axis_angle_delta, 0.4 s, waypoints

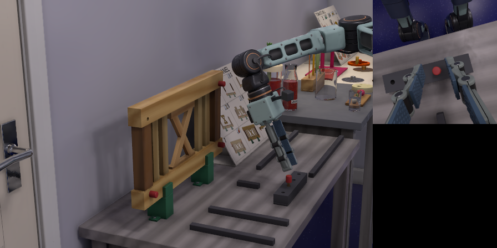R 358 0 863, -42 -2 -91, -6 100 1, 37. Base. Camera -190 1494 1419, 48 -83 -28, -87 -50 -2

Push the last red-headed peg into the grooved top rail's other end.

position: 0.0 -0.1 -3.0; rotation: -0.75 -0.11 0.65 0.9
base: 0.0 0.0 0.0
